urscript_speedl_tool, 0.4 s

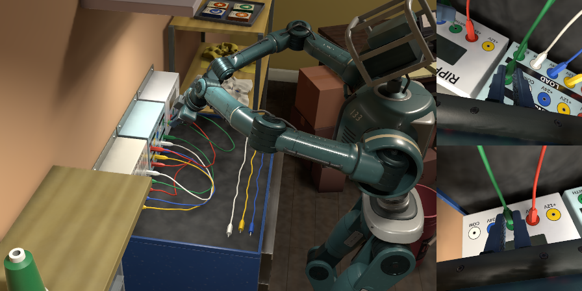R -87 988 1629, -59 81 6, -15 -4 -99, 13. L -118 948 1489, -52 78 36, -15 33 -93, 13. Base. Camera 1082, 1 57 82, 100 -3 0

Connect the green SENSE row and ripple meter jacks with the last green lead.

speedl(in_tool([-0.032, -0.001, 0.024, 0.00, -0.01, 0.00]), a=5) # right
rq_move(254) # right
speedl(in_tool([-0.031, 0.004, 0.022, 0.01, -0.02, -0.01]), a=5) # left
rq_move(255) # left
set_base([0.000, 0.000, 0.000])
